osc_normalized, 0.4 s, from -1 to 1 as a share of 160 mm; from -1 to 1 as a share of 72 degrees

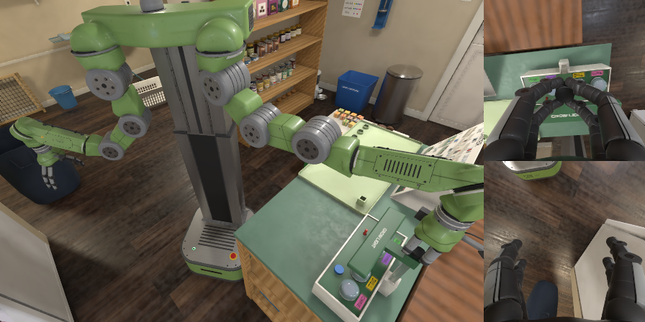R 189 -583 145, 0 0 -100, 100 -10 0, 126, tips 18 -74 147, 18 74 147, -18 74 147, -18 -74 147. L 362 738 263, 0 1 -100, 76 -65 0, 1, tips 19 8 146, 18 -9 146, -18 -7 145, -18 9 146. Base. Camera 701 412 853, -69 -21 -69, -22 97 -8

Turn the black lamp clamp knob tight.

[0.000, 0.000, 0.000, 0.000, 0.000, 0.000, -1.00, 0.000, 0.000, 0.000, 0.000, 0.000, 0.000, 0.000, 0.000, 0.000, 0.000, 0.000, 0.000, -0.005, -0.002, 0.002, 0.002, 0.000, -0.019, 0.93, 0.004, 0.015, 0.000, 0.000, -0.022, 0.001, 0.000, -0.018, 0.003, 0.000, 0.016, -0.005, 0.000, 0.000, 0.000]
